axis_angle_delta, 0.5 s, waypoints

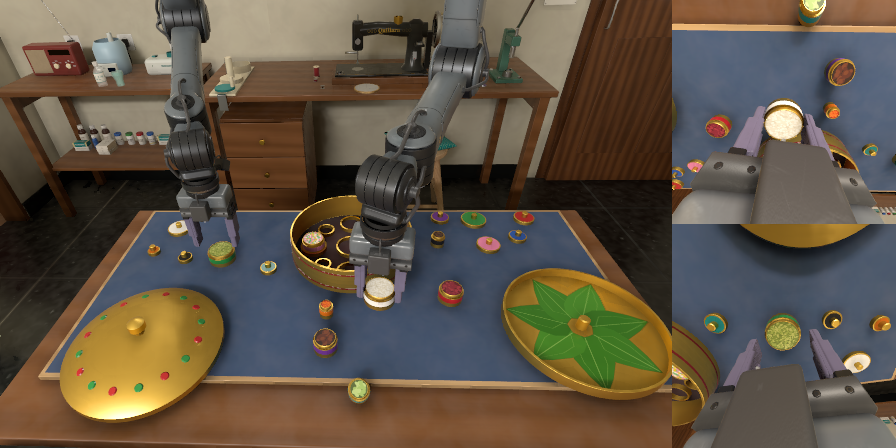R 151 -224 70, 0 0 -100, 0 -100 0, 70. L 325 113 102, 0 0 -100, -17 -99 0, 52. Base. Camera 793 72 596, -80 -5 -60, -4 100 -3

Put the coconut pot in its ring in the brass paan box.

right position: 0.0 0.0 0.0
left position: -12.3 -5.0 0.1; rotation: 0.74 0.66 -0.14 0.1; gripper: 4.3
base: 0.0 0.0 0.0
